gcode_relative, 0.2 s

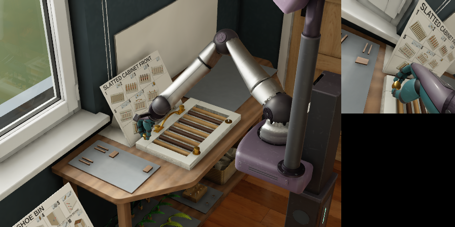R 634 30 80, 0 0 -100, 92 -39 0, 17, tips 15 30 124, 24 62 125, 6 63 125, -10 41 57, -22 41 52. Base. Camera -481 1453 1382, 47 -69 -55, -83 -56 -1

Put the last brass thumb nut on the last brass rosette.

G91 G1 X-19.3 Y-32.4 Z0.0 A0.0 B-0.1 C7.7 S2.7
M100 (ring) 0.0 1.0 -0.5
